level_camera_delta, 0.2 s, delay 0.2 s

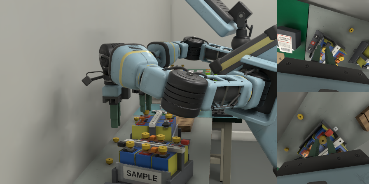R 25 368 1572, 0 100 0, 70 0 71, 25. L -75 308 1136, 0 100 0, 19 0 98, 16. Base. Camera 511, 0 18 98, 100 2 0

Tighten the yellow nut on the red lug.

R501500499500601500476 L501500500 B500500500
